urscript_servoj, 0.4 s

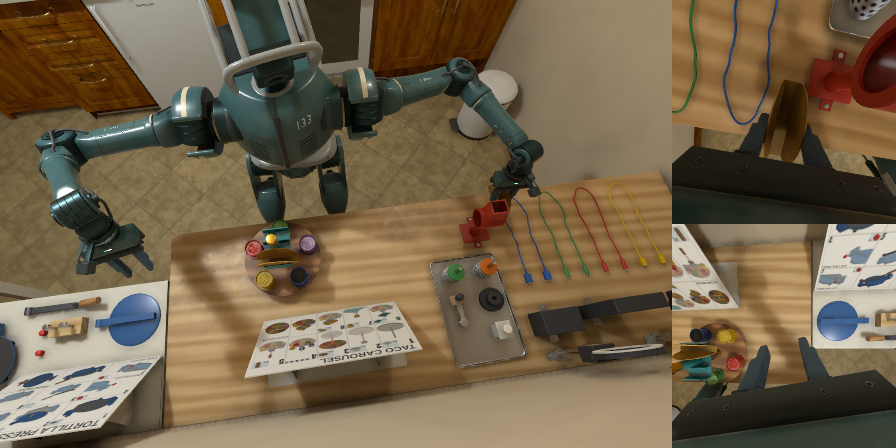R joints 116 82 -89 116 -83 94 23, 408 -369 1144, 33 6 -94, 21 -98 1, 41. L joints 113 116 -119 85 -94 71 -30, 239 670 888, 20 0 -98, -2 -100 -1, 42. Torso joints 419. Base. Camera 660 87 1920, -36 3 -93, 12 99 -2
servoj([2.0180, 1.4299, -1.5495, 2.0209, -1.4460, 1.6453, 0.3984]) # right
rq_move(161) # right
servoj([1.9754, 2.0244, -2.0713, 1.4900, -1.6386, 1.2466, -0.5187]) # left
rq_move(157) # left
set_torso([0.419])
set_base([0.000, 0.000, 0.0000])

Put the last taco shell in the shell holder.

servoj([1.8901, 2.2569, -1.9222, 1.8630, -1.6586, 1.3749, -0.6712]) # left
rq_move(158) # left
set_base([0.000, 0.000, -0.0001])
